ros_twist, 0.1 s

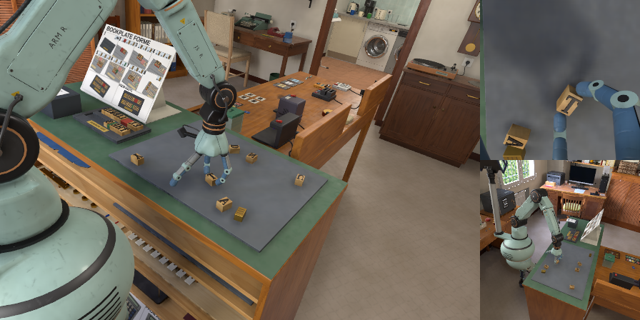R -142 -440 894, 0 0 -100, -26 -97 0, 101, tips 0 -111 126, 27 16 146, -28 16 147. Base. Camera -586 164 1412, 43 -74 -51, -81 -57 14

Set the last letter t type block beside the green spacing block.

twist: {linear: {x: 0.000, y: 0.000, z: 0.000}, angular: {x: 0.00, y: 0.00, z: 0.00}}
gripper: {position: 0.101}
thumb: {thumb_x: 0.000, thumb_y: 0.000, thumb_z: 0.000}
index: {index_x: 0.000, index_y: 0.000, index_z: 0.000}
middle: {middle_x: 0.000, middle_y: 0.000, middle_z: 0.000}
cmd_vel: {linear: {x: 0.000, y: 0.000}, angular: {z: 0.00}}
